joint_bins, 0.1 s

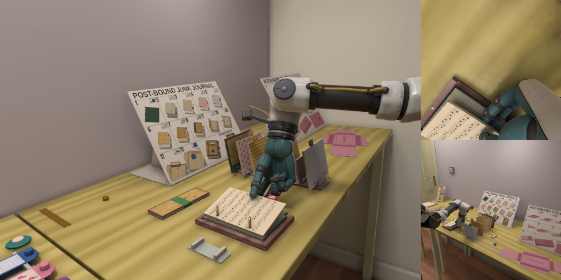R joints 26 7 69 31 -87 108, 542 -178 821, 30 84 -44, -16 -41 -90, 4, tips 15 37 124, 24 56 126, 6 57 125, -10 43 55, -22 42 50. Torso joints 425. Base. Camera 437 377 1092, 33 -91 -25, -94 -32 -5

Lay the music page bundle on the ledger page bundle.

129 126 129 118 123 130 48 128 128 128 127 127 128 128 127 128 128 129 128 127 128 127 128 128 128 128
